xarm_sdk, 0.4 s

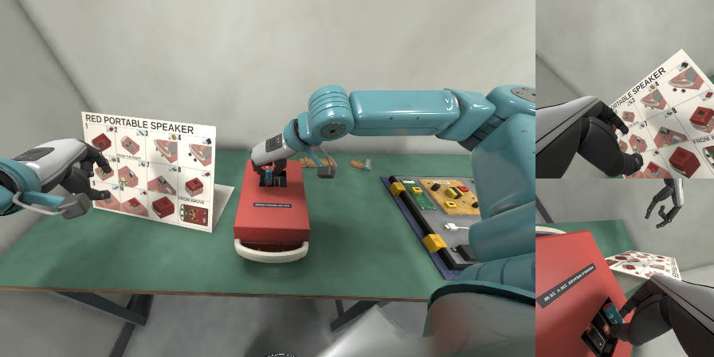R 500 -214 168, 32 -20 -92, 52 85 0, 5, tips 15 33 125, 16 61 126, 6 45 63. L 559 117 241, 41 -9 -91, -89 19 -42, 23, tips 15 -20 124, 15 -73 125, 6 -43 74. Base. Head -29 43. Camera 186 -40 483, 64 -35 -68, -48 -88 0
right.set_servo_cartesian([500.5, -214.3, 167.9, -179.7, 22.4, 148.8])
right.set_gripper_position(42)
right.move_thumb(15.1, 33.1, 124.7)
right.move_index(15.8, 60.7, 126.0)
right.move_middle(6.4, 44.8, 63.1)
left.set_servo_cartesian([559.4, 116.6, 241.0, -155.1, -0.2, -102.3])
left.set_gripper_position(208)
left.move_thumb(15.4, -20.0, 124.1)
left.move_index(15.3, -73.4, 125.3)
left.move_middle(6.5, -43.4, 74.3)
base.move(0.0, 0.0, 0.0)
head.move(-28.6, 43.0)

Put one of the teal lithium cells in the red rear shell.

right.set_servo_cartesian([499.6, -214.1, 160.8, -179.7, 22.4, 148.8])
right.set_gripper_position(0)
right.move_thumb(16.1, 41.0, 122.6)
right.move_index(16.9, 52.3, 123.7)
right.move_middle(6.4, 44.9, 63.1)
left.set_servo_cartesian([559.3, 116.5, 241.1, -155.1, -0.2, -102.3])
left.set_gripper_position(205)
left.move_thumb(15.2, -20.2, 124.1)
left.move_index(14.5, -73.4, 125.2)
left.move_middle(6.5, -43.5, 74.4)
